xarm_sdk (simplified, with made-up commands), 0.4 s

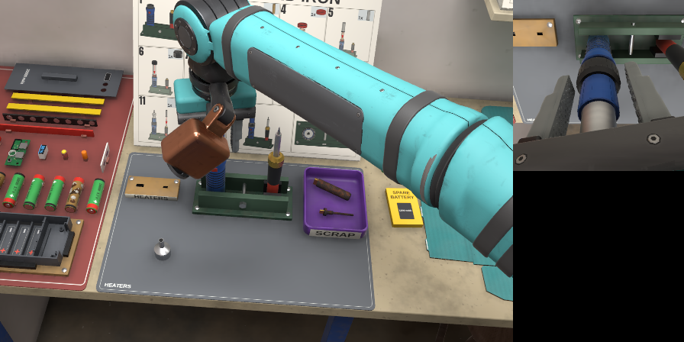R 793 30 142, -1 0 -100, -45 -89 0, 50. Camera 291 373 814, 49 -42 -77, -60 -80 5
arm.set_servo_cartesian([793.4, 30.1, 141.7, 180.0, 0.4, -26.9])
arm.set_gripper_position(383)

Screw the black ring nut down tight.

arm.set_servo_cartesian([794.2, 30.3, 139.9, 180.0, 0.0, -26.0])
arm.set_gripper_position(205)
